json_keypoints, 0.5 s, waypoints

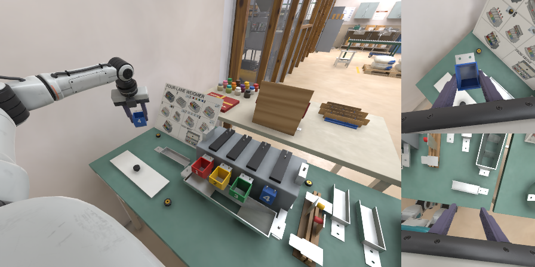R 320 -335 1092, 0 0 -100, 0 -100 0, 63. L 470 649 994, 21 28 -94, 80 -60 0, 51. Base. Head 36 37. Camera 140 51 1372, 65 47 -60, 59 -81 0
{"right": {"points": [319.3, -334.7, 1211.6, 319.6, -293.6, 1091.6, 319.8, -376.1, 1091.7]}, "left": {"points": [444.4, 616.0, 1106.6, 498.7, 627.5, 994.3, 441.7, 670.7, 994.0]}, "base": [0.0, 0.0, 0.000], "head": [0.632, 0.644]}

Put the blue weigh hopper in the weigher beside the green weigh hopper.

{"right": {"points": [319.4, -334.7, 1211.6, 319.8, -293.6, 1091.6, 319.9, -376.2, 1091.6]}, "left": {"points": [424.1, 428.6, 1111.4, 477.7, 425.2, 998.9, 438.5, 480.2, 998.9]}, "head": [0.629, 0.645]}
